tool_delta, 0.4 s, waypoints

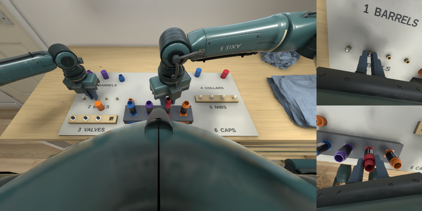R 34 361 246, 0 100 0, 93 0 36, 28. L -297 445 336, 0 100 1, 100 0 1, 11. Base. Head 0 57. Camera 481, 0 84 54, 100 0 0

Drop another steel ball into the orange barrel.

R500500500501500590473 L500500500500500500490 B500500500
